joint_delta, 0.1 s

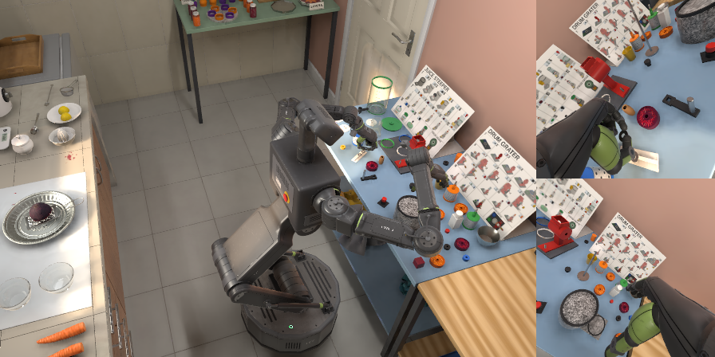R joints 97 53 -66 120 -106 98 -118, 450 -198 301, 0 0 -100, 100 0 0, 96, tips 15 -12 123, 21 106 124, 4 106 125, -13 107 122, -28 104 102. L joints 51 63 -54 108 68 -59 10, 495 263 74, 0 0 -100, -87 50 0, 3, tips 18 -33 106, 18 -57 108, 6 -44 68, -10 -41 61, -22 -40 56. Torso joints 344. Base. Camera -559 -1071 1569, 26 64 -72, 93 -37 0

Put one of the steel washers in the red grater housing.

L510463497503407456638498t500499499i500503499m500500500r500500500l500500500
